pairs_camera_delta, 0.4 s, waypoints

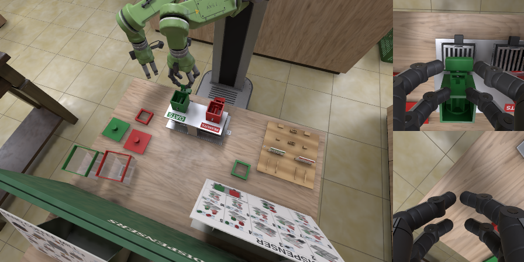R -212 -273 853, 4 41 91, 43 82 -39, 3, tips 18 -10 147, 18 10 147, -18 15 147, -18 -15 147. L -48 -198 733, 5 39 92, 94 30 -18, 33, tips 18 24 147, 18 -24 147, -18 -15 147, -18 15 148. Base. Camera 1575, -4 -40 -91

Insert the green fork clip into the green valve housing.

R: position x=+0 y=+0 z=+0 rotation rx=+0.0 ry=-0.1 rz=+0.0 grip=+1 middle middle_x=+0 middle_y=+1 middle_z=+0 ring ring_x=+0 ring_y=-1 ring_z=-1 | L: position x=+1 y=+1 z=+2 grip=+1 thumb thumb_x=+0 thumb_y=+0 thumb_z=+0 index index_x=+0 index_y=+0 index_z=+0 middle middle_x=+0 middle_y=+17 middle_z=-7 ring ring_x=+0 ring_y=-17 ring_z=-7 | base forward=+0 left=+0 turn_left=+0.0
